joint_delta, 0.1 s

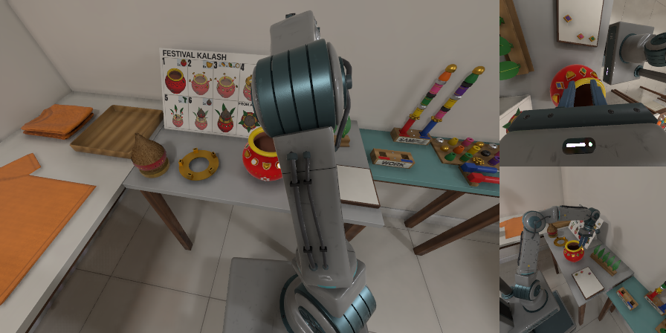R joints -42 28 -50 84 14 102 75, 480 56 187, -41 -7 -91, -90 -9 42, 29. Torso joints 310. Base. Camera 0 155 557, 64 4 -77, 6 -100 0

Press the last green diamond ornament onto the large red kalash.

R543433550594456440250500 B500500500
